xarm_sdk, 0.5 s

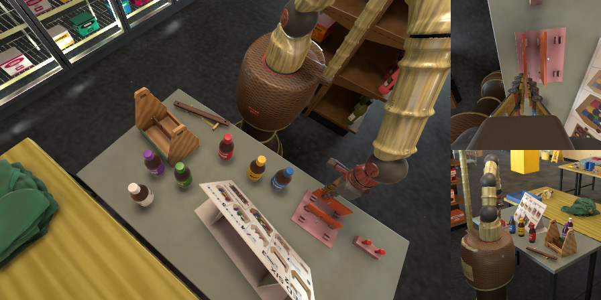R 397 443 102, 0 0 -100, 100 -3 0, 5. Base. Camera 795 222 812, -39 -22 -89, -60 79 6
arm.set_servo_cartesian([396.9, 443.4, 101.6, -179.8, 0.2, 88.0])
arm.set_gripper_position(30)
base.move(0.0, 0.0, 0.0)

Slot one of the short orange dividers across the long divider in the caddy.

arm.set_servo_cartesian([384.3, 361.7, 199.7, -180.0, -0.5, 72.2])
arm.set_gripper_position(0)
base.move(0.0, -0.1, 0.0)
